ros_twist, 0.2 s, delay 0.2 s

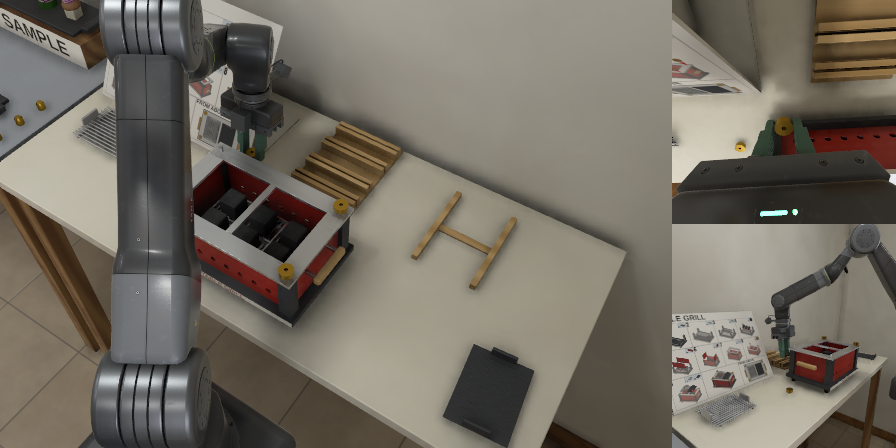R 569 265 96, -14 -1 -99, 3 -100 0, 25. Base. Camera -95 -343 984, 53 33 -78, 55 -84 2

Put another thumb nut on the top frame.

twist: {linear: {x: -0.093, y: 0.030, z: 0.171}, angular: {x: 0.04, y: 0.01, z: 0.62}}
gripper: {position: 0.000}
cmd_vel: {linear: {x: 0.000, y: 0.000}, angular: {z: 0.00}}
